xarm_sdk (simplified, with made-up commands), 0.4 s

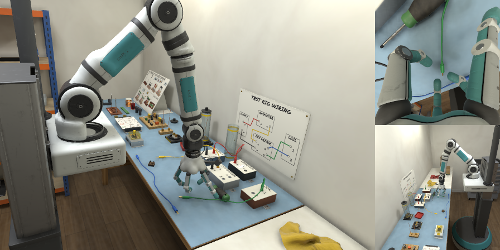R 451 -51 52, 9 1 -100, -99 -5 -9, 44, tips 0 -30 133, 109 -35 133, 17 24 132, -18 24 133, -110 -36 132. Base. Camera -39 -802 665, 47 80 -36, 87 -48 7
arm.set_servo_cartesian([450.9, -50.6, 52.3, -174.9, 0.0, -87.0])
arm.set_gripper_position(235)
arm.move_thumb(0.0, -30.0, 132.7)
arm.move_index(108.9, -35.4, 132.8)
arm.move_middle(17.3, 24.2, 132.3)
arm.move_ring(-17.7, 23.9, 132.8)
arm.move_little(-109.5, -35.5, 132.2)
base.move(0.0, 0.0, 0.0)

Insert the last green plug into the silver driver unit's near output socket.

arm.set_servo_cartesian([451.6, -50.1, 32.5, -175.0, 0.0, -88.9])
arm.set_gripper_position(234)
arm.move_thumb(0.0, -29.6, 132.8)
arm.move_index(112.2, -36.4, 129.5)
arm.move_middle(17.3, 24.4, 132.3)
arm.move_ring(-17.8, 23.9, 132.7)
arm.move_little(-113.0, -36.6, 128.7)
